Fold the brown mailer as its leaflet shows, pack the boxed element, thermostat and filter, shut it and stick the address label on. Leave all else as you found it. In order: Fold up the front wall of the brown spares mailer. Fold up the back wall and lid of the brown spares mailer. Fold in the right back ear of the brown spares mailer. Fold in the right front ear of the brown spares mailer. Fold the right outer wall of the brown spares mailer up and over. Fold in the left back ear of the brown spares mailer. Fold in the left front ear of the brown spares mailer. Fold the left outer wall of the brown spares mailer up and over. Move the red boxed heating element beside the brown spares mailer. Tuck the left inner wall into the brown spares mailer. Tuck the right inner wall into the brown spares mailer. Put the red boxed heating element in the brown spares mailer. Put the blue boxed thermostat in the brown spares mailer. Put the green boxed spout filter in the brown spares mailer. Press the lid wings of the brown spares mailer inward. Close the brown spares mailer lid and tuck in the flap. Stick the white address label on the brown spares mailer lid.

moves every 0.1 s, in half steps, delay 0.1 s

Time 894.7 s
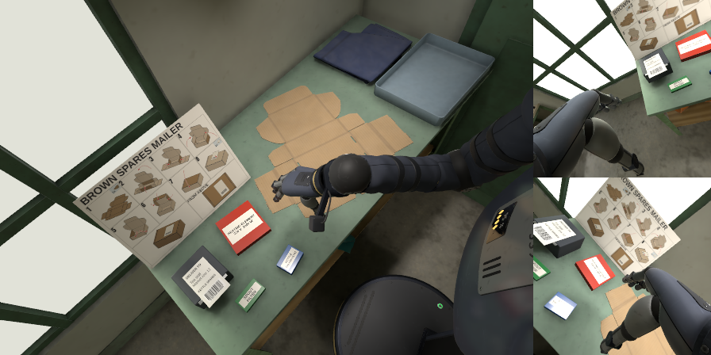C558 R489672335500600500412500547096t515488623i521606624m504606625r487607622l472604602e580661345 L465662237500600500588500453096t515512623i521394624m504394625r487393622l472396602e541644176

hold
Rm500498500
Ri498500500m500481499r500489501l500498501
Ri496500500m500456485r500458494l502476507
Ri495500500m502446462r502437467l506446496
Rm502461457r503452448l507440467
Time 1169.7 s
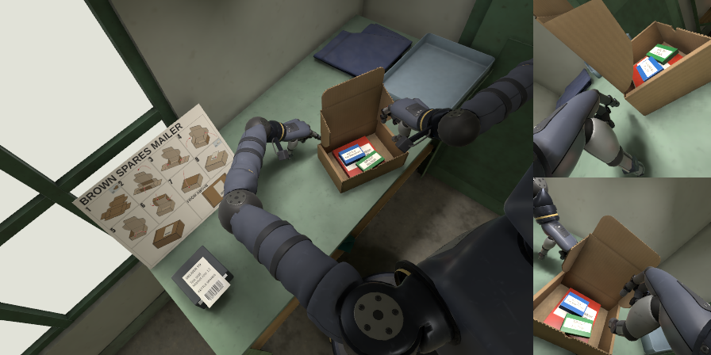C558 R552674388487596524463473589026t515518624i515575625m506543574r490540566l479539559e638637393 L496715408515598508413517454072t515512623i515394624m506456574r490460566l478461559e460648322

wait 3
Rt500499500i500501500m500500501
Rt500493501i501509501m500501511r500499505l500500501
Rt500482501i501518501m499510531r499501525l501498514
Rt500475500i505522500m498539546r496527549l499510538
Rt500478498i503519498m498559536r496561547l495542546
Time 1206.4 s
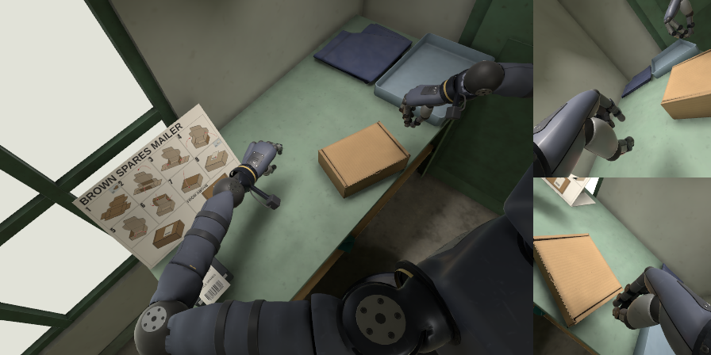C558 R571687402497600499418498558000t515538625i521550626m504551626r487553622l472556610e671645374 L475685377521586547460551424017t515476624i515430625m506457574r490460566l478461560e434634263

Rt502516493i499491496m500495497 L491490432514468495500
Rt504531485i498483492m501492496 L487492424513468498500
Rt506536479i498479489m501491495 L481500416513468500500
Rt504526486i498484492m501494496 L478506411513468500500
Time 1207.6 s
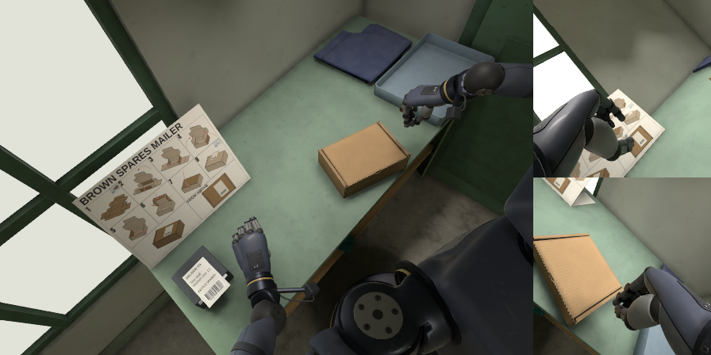C558 R571687402497600499418498558000t514542622i522551626m503550625r487551622l472553610e671645374 L460684324476566571514575435017t515476624i515430625m506457574r490460566l478461560e453625212

Rt501508498i499495498m501498499 L473510412511468504500e492466513
Rt502515495i499491496m501496498 L473512412512468503500e483478523
Rt501505498i499496498m500498499 L473514412512468503500e474492535
Rt501499501i499500500m500499500 L473514412512466503500e469506539
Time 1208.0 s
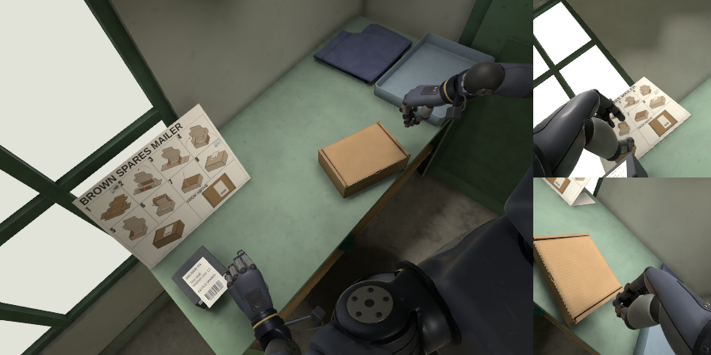C558 R571687402497600499418498558000t514545622i522550625m504550625r487551622l472553610e671646374 L453686302455558568527582449017t515476624i515430625m506457574r490460566l478461560e452617215

Rt501498500i499500500 L468528419512466503500e466530538
Ri500499500 L462554431511470502500e460562553
L459580459507476502500
L461598492504486502500
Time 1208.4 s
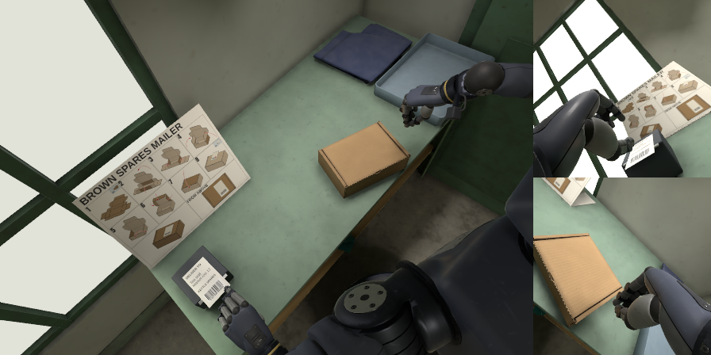C558 R571687402497600499418498558000t514542622i522551626m504550625r487551622l472553610e671645374 L447691286441552562535586462017t515476624i515430625m506457574r490460566l478461560e446623222

Ri500498499 L471584512
Rt501501500 L488546511500496500500
hold
hold
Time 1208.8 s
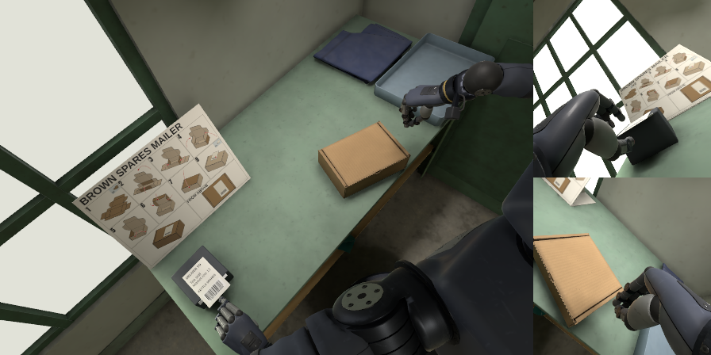C558 R570687402497600499418498558000t514542622i522550625m504550625r487551622l472553610e671645374 L440706286437549560536587467017t515476624i515430625m506457574r490460566l478461560e441638232

hold
Rt501502500
hold
L498502501
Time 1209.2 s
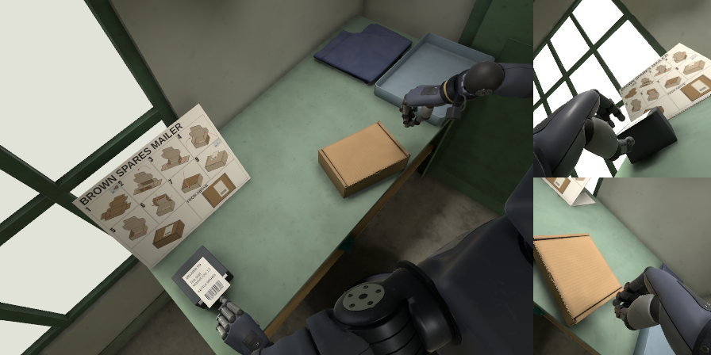C558 R571687402497600499418498558000t514542622i522551625m504550625r487551622l472553610e671645374 L441706286436550559537587466017t515476624i515430625m506457574r490460566l478461560e441638232

Ri499498499
hold
hold
L484502515
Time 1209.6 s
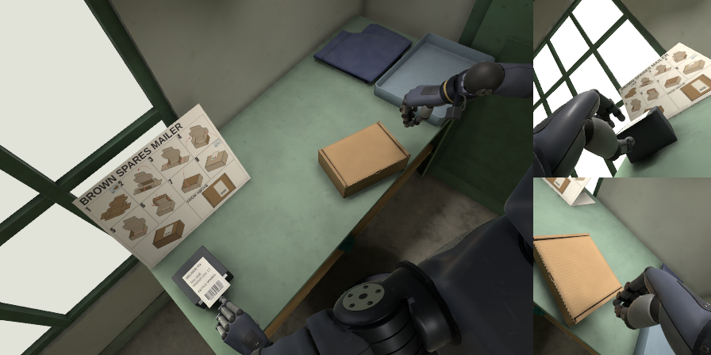C558 R571687402497600499418498558000t514542623i522551625m504550625r487551622l472553610e671645374 L440707286436550559537587466017t515476624i515430625m506457574r490460566l478461560e441638232

L467502530
L459502536
L463504533
L477502520
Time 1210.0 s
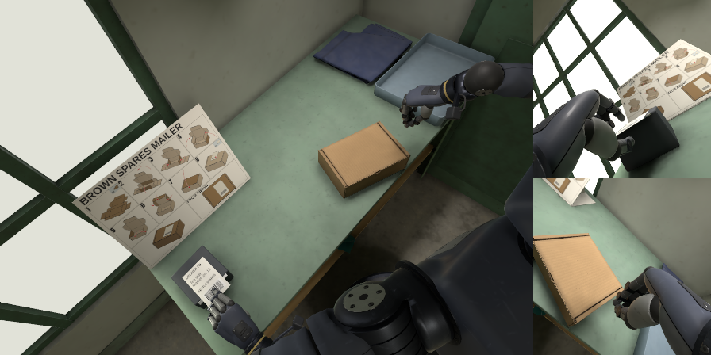C558 R571687402497600499418498558000t514542623i522551625m504550625r487551622l472553610e671645374 L433707293436550559537587466017t515476624i515430625m506457574r490460566l478461560e441637232

hold
hold
hold
hold
hold
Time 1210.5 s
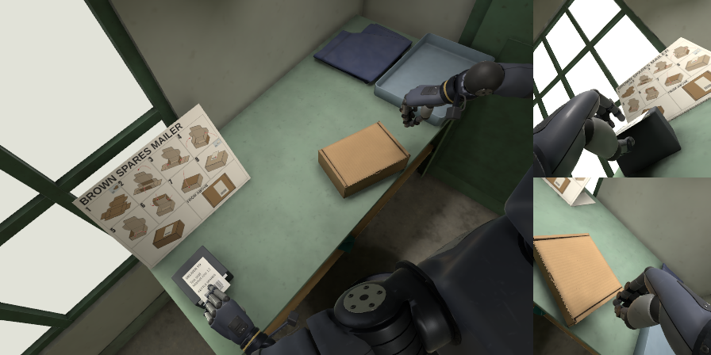C558 R571687402497600499418498558000t514542623i522551625m504550625r487551622l472553610e671645374 L432707293436550559537587466017t515476624i515430625m506457574r490460566l478461560e441637232

L503500500
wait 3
Lt500495500i500504500
hold
Lt500495500i500504500
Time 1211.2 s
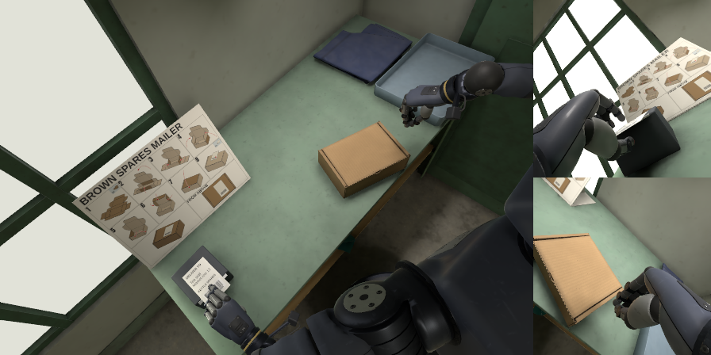C558 R571687402497600499418498558000t514542623i522551625m504550625r487551622l472553610e671645374 L432707293436550559537587466014t515473624i515432625m506457574r490460566l478461560e441637232

Lt500496500i500504500
Lt500496500i500504500
Li500504500
Lt500496500i500505500
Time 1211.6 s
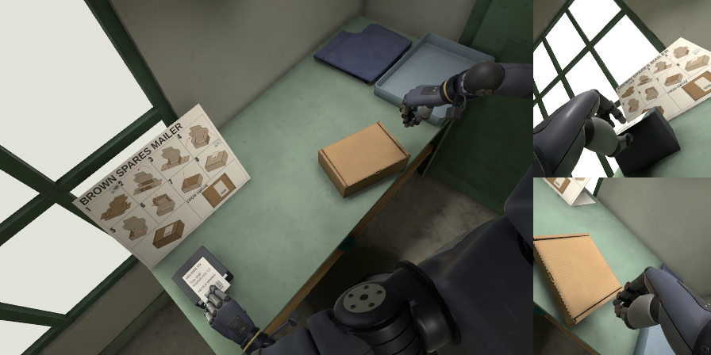C558 R571687402497600499418498558000t514542623i522551625m504550625r487551622l472553610e671645374 L432707293436550559537587466007t515469624i515436625m506457574r490460566l478461560e441637232

Lt500496500i500505500
Lt500496500i501505500
Lt500496500i501505500
Lt500496500i501505500
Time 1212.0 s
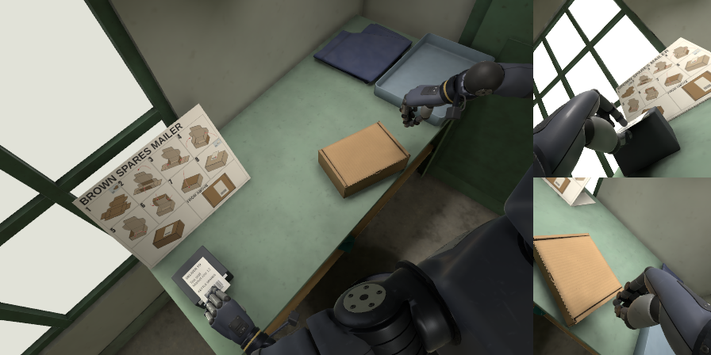C558 R571687402497600499418498558000t514542623i522551625m504550625r487551622l472553610e671645374 L432707293436550559537587466000t515464624i516443626m506457574r490460566l478461560e441637232

Lt500496500i500505500
Lt500499500i500501500
Lt501495498i501506497m500500499r500500499l501500499
Lt501490496i502512495m500500497r500500497l501500497
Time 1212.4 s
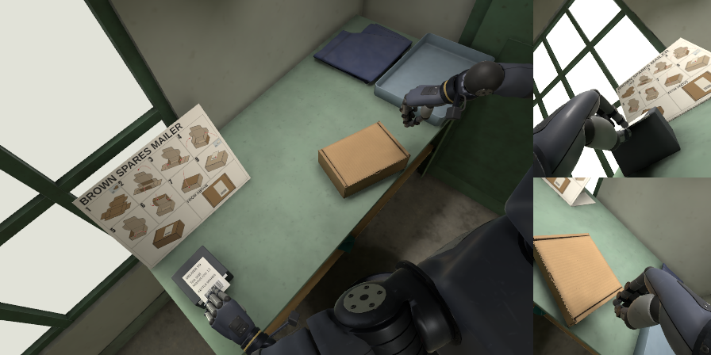C558 R571687402497600499418498558000t514542623i522551625m504550625r487551622l472553610e671645374 L432707293436550559537587467000t515461625i516445626m506457574r490460566l478461560e441637232

Lt502487495i503515494
Lt501489496m500500497r500500497l501500497
Lm500500497r500500497
L503488498m500500497r500500497l500500498
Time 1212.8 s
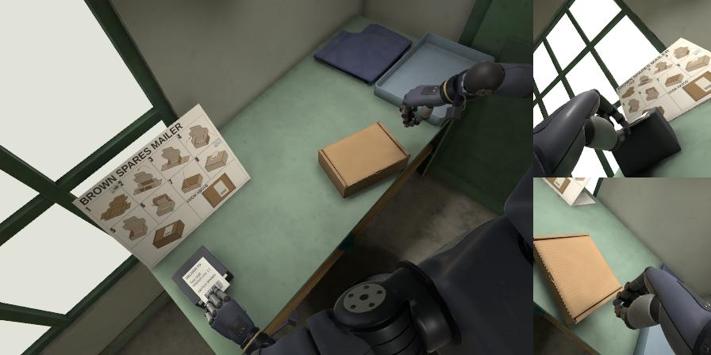C558 R571687402497600499418498558000t514542623i522551625m504550625r487551622l472553610e671645374 L432707293436549559536587467000t516458623i518446626m506456571r490460563l479461556e441637232

L510464493t500491497i501515494m500500497r500500497l500500498
L514446489i501515494m500500497r500500497l500499498
L512438489t501490496m500500497l500499498
L505438494i502512495m500500497r500499498l500499498
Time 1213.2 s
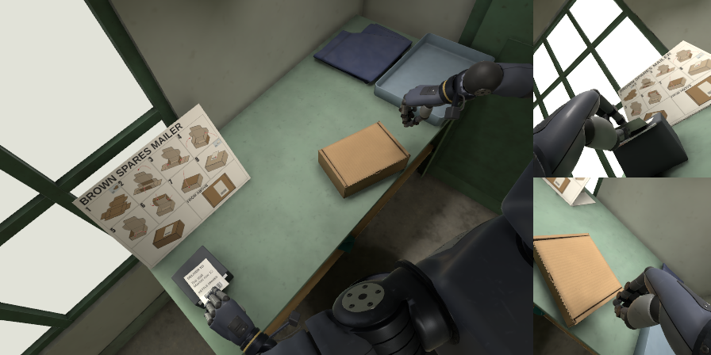C558 R571687402497600499418498558000t514542623i522551625m504550625r487551622l472553610e671645374 L434699292436550559537587466000t515458623i517448625m506456567r490460559l479460553e444628226

L502438499
L511450522502502499500m500499498r499499498l500499499
L535470559503506498500
L550484585504508499500
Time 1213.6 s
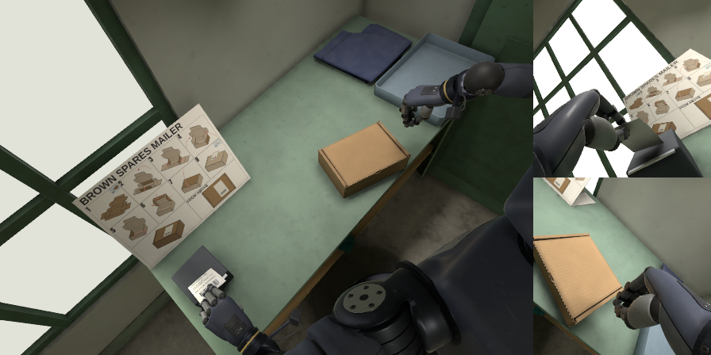C558 R571687402497600499418498558000t514542623i522551625m504550625r487551622l472553610e671645374 L435688293437550559537587466000t515458623i517448625m506456564r490459557l478459552e447621221

L553488596506506498500r500498499l500499499
L554490597505506496500
L555490596505508496500
L556488593506508498500
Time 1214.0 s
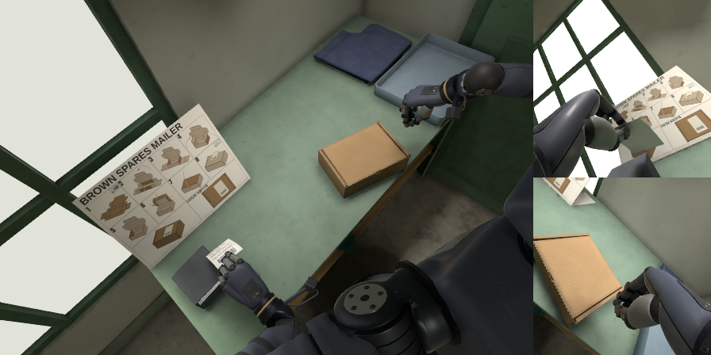C558 R571687402497600499418498558000t514542623i522551625m504550625r487551622l472553610e671645374 L446685313441549564537587468000t515458623i517448625m506455563r490458556l478458551e442632230

L556488593506506498500
L556490593505506496500
L559492591505508496500
R498502504499492498500 L564492587506508498500
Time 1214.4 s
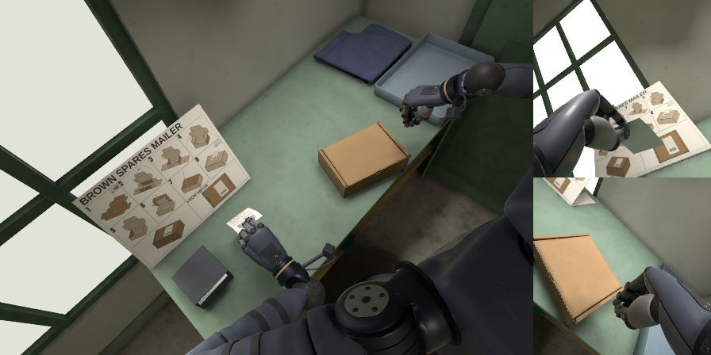C558 R571687402497600499418498558000t514542623i522551625m504550625r487551622l472553610e671645374 L459683333445548568538587469000t515458623i517448625m506455563r490457556l478458551e438647247

R494506512499476498500 L570492585506508498500e512562604
R491508522500466500500 L576494580505506496500e521564600
R491508524500464500500 L580496575505508496500e539576578
R490508523500462503500 L585498569505508496500e555590559
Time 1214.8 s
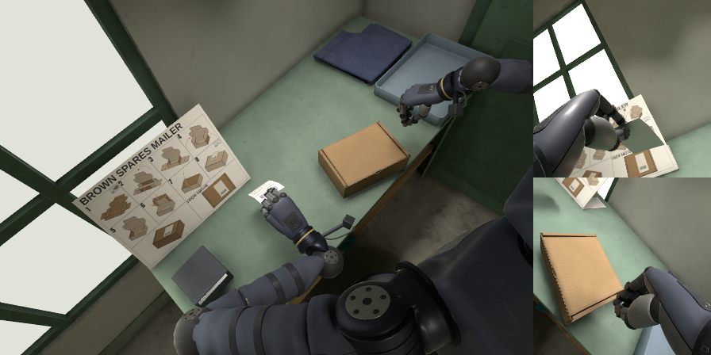C558 R569688405498600499409499542000t514542623i522551625m504550625r487551622l472553610e669646376 L476681354450546573538588471000t515458623i517448625m506455563r490457556l478458551e443666272

R490508520500462503500 L588498563506506495500e569598551
R490506520500462500500 L592500558508506497500e574588554
R490508523502464499500 L594502554506508498500e578574553
R490510523500464500500 L596504550506508498500e582566551
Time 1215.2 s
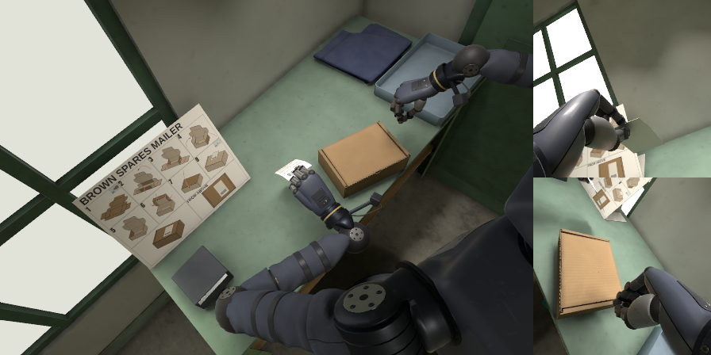C558 R567690409498600498401499515000t514542623i522551625m504550625r487551622l472553610e664648379 L495681367455544578539588473000t515458623i517448625m506455563r490457556l478458551e459685284

R491508522500462500500 L596504547505506496500e582552555
R492504516500470500500 L599502548505506496500e580536562
R496502508 L599504548505508496500e580524562
L599504548506508498500e579518558
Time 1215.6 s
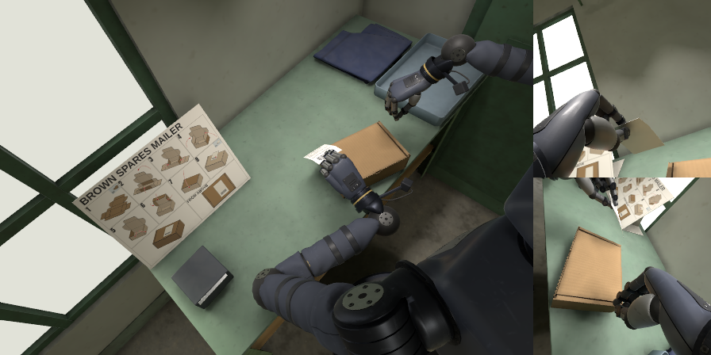C558 R565691413499600497400499493000t514542623i522551625m504550625r487551622l472553610e659650382 L514682377459543580540588474000t515458623i517448625m506455563r490457556l478458551e473692293

L599502548506508498500e582514555
L601502547505508496500e583508553
R500500500 L598504546503508498500e585502549
L575502536503506498500t503490497e567498535
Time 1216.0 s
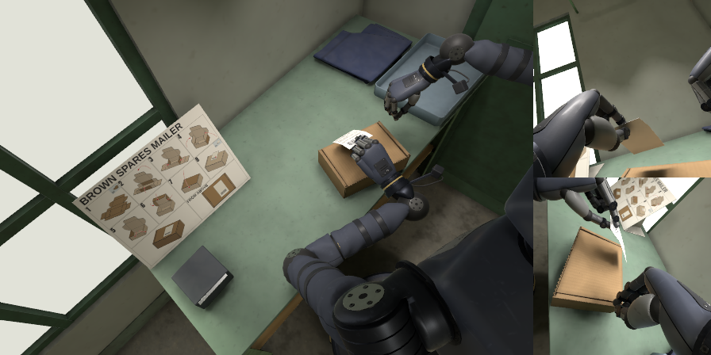C558 R565691413499600497400499492000t514542623i522551625m504550625r487551622l472553610e659650382 L538683389464540584540588475000t515458623i517448625m506455563r490457556l478458551e495696308

L536500518
L507500502
hold
hold
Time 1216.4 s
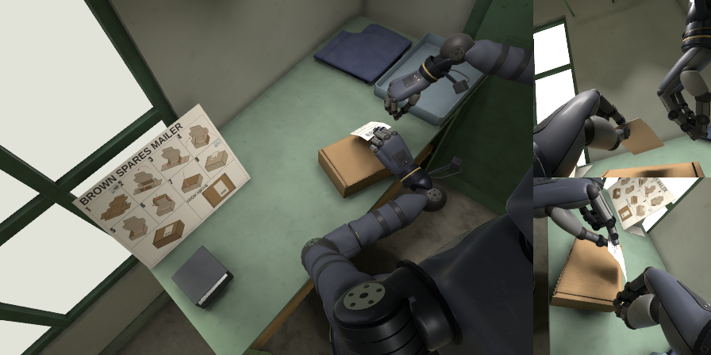C558 R566692414499600497400499492000t514542623i522551625m504550625r487551622l472553610e659650382 L546683392466539586540588476000t515458624i517448625m506455563r490457556l478458551e500695310

hold
L502522496493502510500
L502544493489502521500
L503550490492502516500
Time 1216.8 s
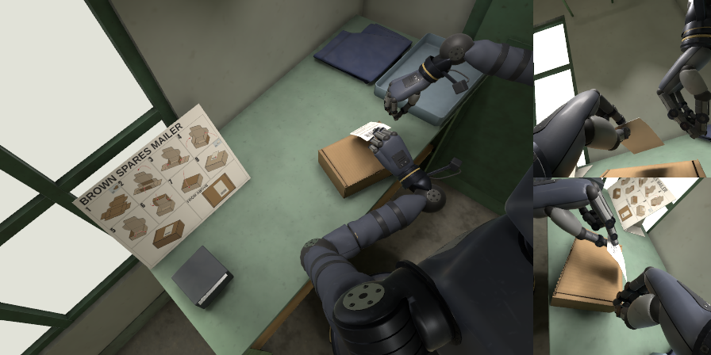C558 R566692414499600497400499492000t514542623i522551625m504550625r487551622l472553610e659650382 L546684392465540585538589474000t515458624i517448625m506455563r490457556l478458551e499696309

L504544489
L508540487498500501500e504508489
R496502498 L506538485e504506492
R466510485 L506536485
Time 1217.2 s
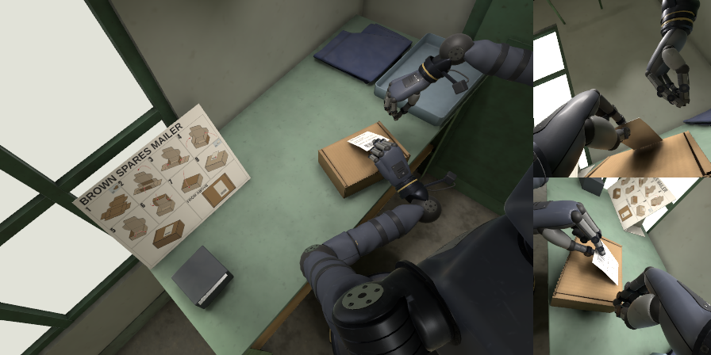C558 R565692413499600497400499492000t514542623i522551625m504550625r487551622l472553610e659650382 L547694390463540584531590470000t515458624i517448625m506455563r490457556l478458551e499698307

R435518474 L505536486
R417522467 L502522493
R417526467
R427538470
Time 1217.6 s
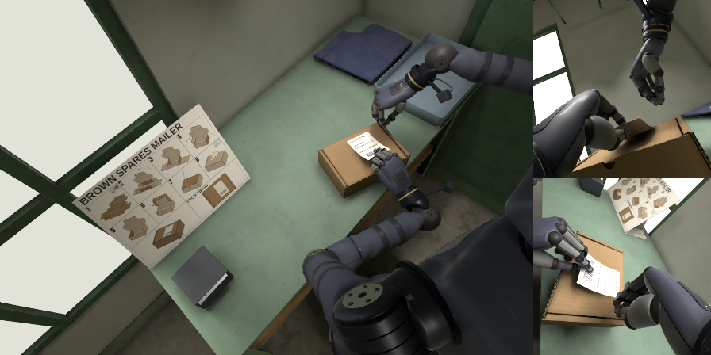C558 R554695409499600497400499492000t514542623i522551625m504550625r487551622l472553610e651653385 L548701387463540584531590470000t515458624i517448625m506455563r490457556l478458551e500699304

R441548475501500502500 L500500500
R465546484
R488538494
R500536500
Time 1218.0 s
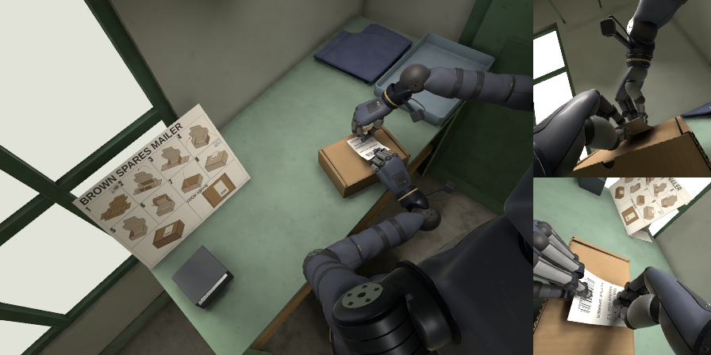C558 R541704404498600497400498492000t514542623i522551625m504549625r487551622l472553610e641660387 L548701387463541584531590470000t515458624i517448625m506455563r490457556l478458551e500699304

R504542499t501502500
R504544499t501507498i499496499m501500500 Lt503488495i502513495
Rt502513497i499493498m500499500
Rt502513496m500499499
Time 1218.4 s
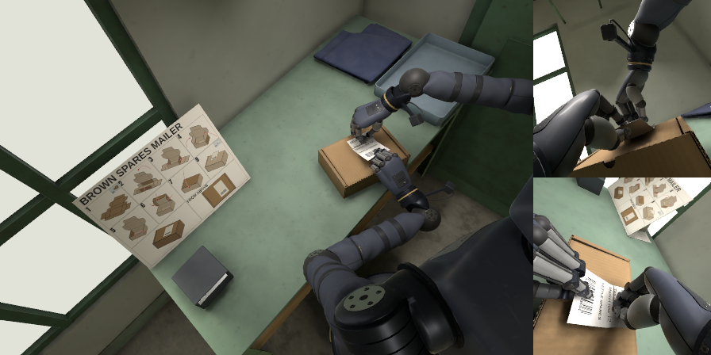C558 R541705404497600499400497492000t514541623i521549625m504548624r487551622l472553610e641660386 L548701387463540584531590470000t515459624i517448625m506455563r490457556l478458551e500699304

hold
hold
Lt502491497i502509497
Lt501497499i501503499
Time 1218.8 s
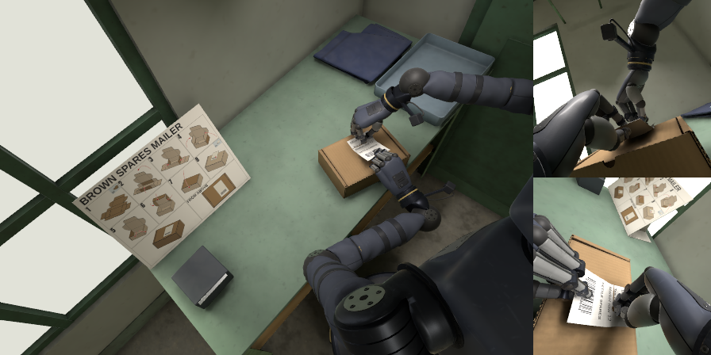C558 R541705404497600499400497492000t514543623i522549625m504549624r487551622l472553610e641660386 L548701387463540584531590470000t515459624i517449625m506455563r490457556l478458551e500699304

Lt500501500i500499500
Lt500502500i499498500
Lt500503500i499496500
Lt500503500i499495500
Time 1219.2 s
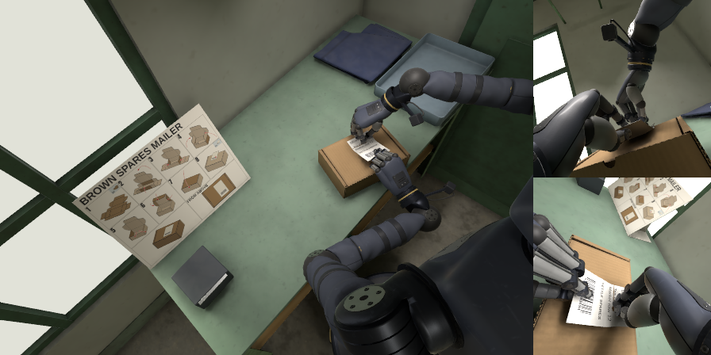C558 R541705404497600499400497492000t514543623i522549625m504549624r487551622l472553610e641660386 L548701387463540584531590470000t515462624i516447625m506455563r490457556l478458551e500699304

Lt501506500i499493500m500500502r500500503l500502504
Lt501506499i499494500m500501507r500501504l500501503
Lt501505499m500501505r500502507l501502505
Lr500501504l501501502
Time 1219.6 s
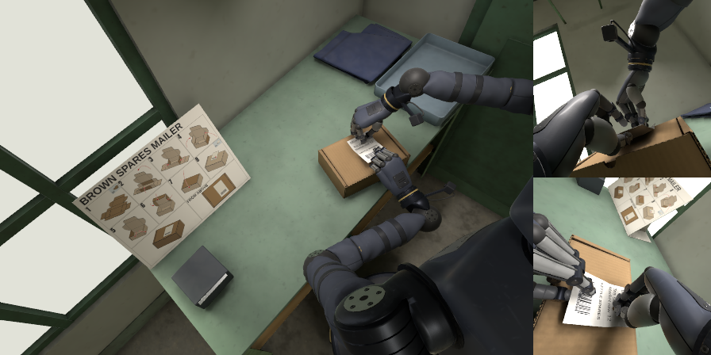C558 R541705404497600499400497492000t514543623i522549625m504549624r487551622l472553610e641660386 L548701387463540584531590470007t514470624i516440625m506456568r490458559l478459554e500699304

L501502502t502501500i500499500m500501504r500499503l500500502
L504502495r500500502l500500502
L508502487t502499500r500500502e508512484
Re500506497 L511502482t502497500m500499502l500500502e512516476
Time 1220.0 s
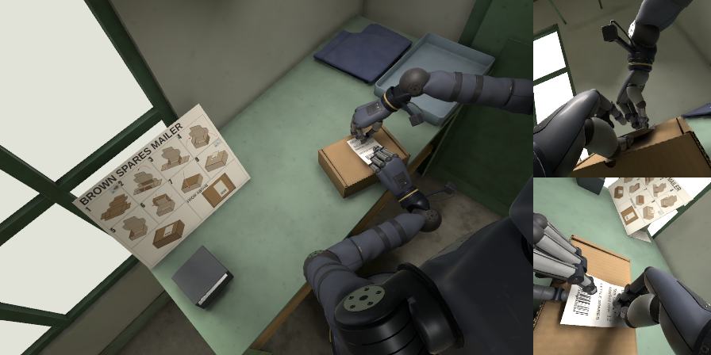C558 R541705404497600499400497492000t514543623i522549625m504549624r487551622l472553610e641660386 L548701386463540584531590470010t515473624i516439625m507457572r490458563l478460557e500699304

L515500476t501496500r500501501e513516475
L517500472r500501501l501500501
L519496465t499496499r500501501
L518484448e507520460
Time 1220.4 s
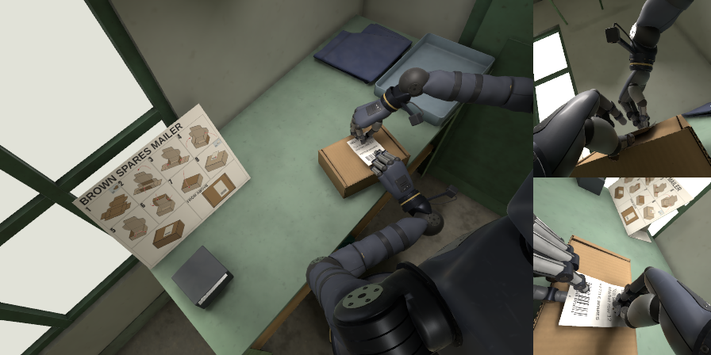C558 R541705404497600498400497492000t514543623i522549625m504549624r487551622l472553610e641659387 L549702383462540583531591471008t517471626i516438625m507456574r490460565l479460559e502702300

L514468432t498496498l500501501e502522446
L494460432t497496497e479514453
L466460445t498497499e456502466
L446466468t500501500e445496474
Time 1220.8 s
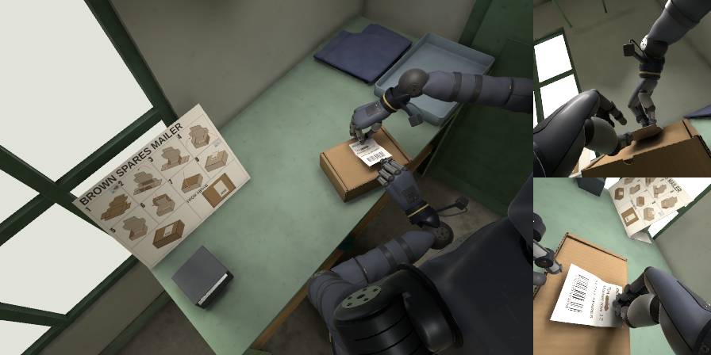C558 R540705403496600498400496492000t514544623i522549625m504549624r487551622l472553610e641659387 L549695370463540584531590470004t515467623i516438625m507456574r490460566l479461560e498705290

L442466474t500501501e445492474
L443466471e445490474
L444466470e446488476
L444466472e448486474
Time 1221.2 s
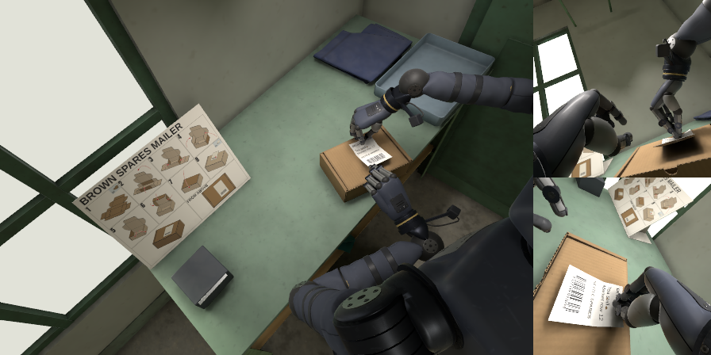C558 R540705403496600498400496492000t514544623i522549625m504549624r487551622l472553610e641660387 L537687362463540584531590470006t515468624i516438625m507456574r490460566l478461560e486703285

L448468474e452484474
L466482485
L487496500
hold
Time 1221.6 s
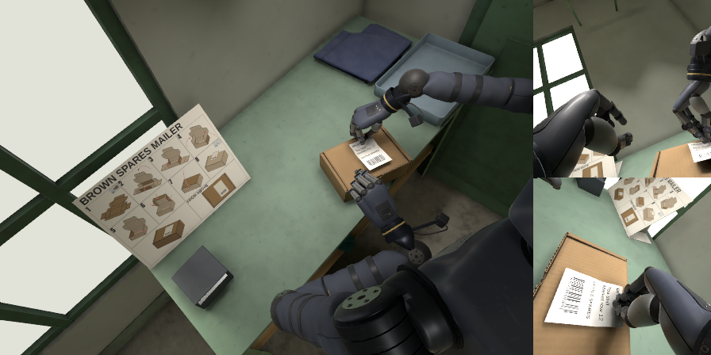C558 R540705403496600498400496492000t514544623i522549625m504549624r487551622l472553610e641659387 L529681356463540584531590470005t515468624i516438625m507456574r490460566l478461560e479700281

hold
hold
hold
L497504510
